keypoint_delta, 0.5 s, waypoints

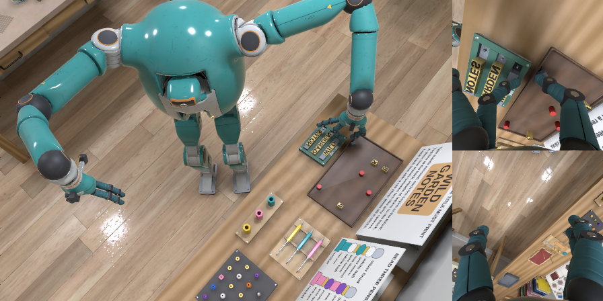R -500 1022 383, 0 100 0, 100 0 0, 126, tips 0 -75 146, 12 74 147, -12 74 147. L 284 1304 694, -4 100 0, 96 4 -27, 65, tips 0 21 145, 12 -104 128, -12 -19 147. Base. Camera 1361, -11 89 45, 99 12 0

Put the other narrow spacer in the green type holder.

R500500500 L529507489504501521489499474t500500499i500500501m500500500 B500500500
